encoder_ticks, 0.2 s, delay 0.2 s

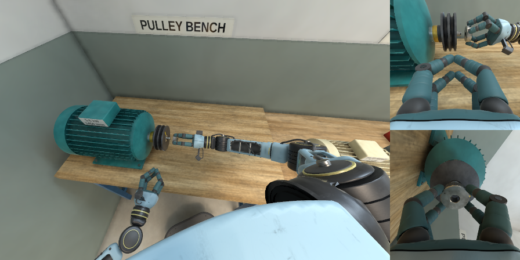R joints 23 49 -62 90 5 33 8, 485 -81 952, 48 88 -1, -44 24 87, 36, tips 19 -26 130, 19 26 131, -19 25 131, -19 -25 130. L joints -9 46 -59 116 86 34 24, 370 53 925, 85 -52 -10, -52 -85 -1, 0, tips 18 4 130, 19 -9 131, -19 -7 131, -19 6 130. Torso joints 791. Base. Head -22 52. Camera 123 -28 1484, 57 -23 -79, -38 -93 0
2309,2609,1343,3072,2109,2423,2138,36,19,-26,130,19,26,131,-19,25,131,-19,-25,130,1944,2568,1377,3367,3028,2437,2321,0,18,4,130,19,-9,131,-19,-7,131,-19,6,130,791,0,0,2048,1796,2639

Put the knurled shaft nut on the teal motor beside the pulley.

2318,2587,1342,3058,2107,2415,2139,22,19,-17,128,19,12,127,-19,12,127,-19,-12,126,1944,2568,1376,3366,3027,2437,2323,0,18,4,130,19,-5,129,-19,-3,129,-19,3,129,791,0,0,2048,1796,2639
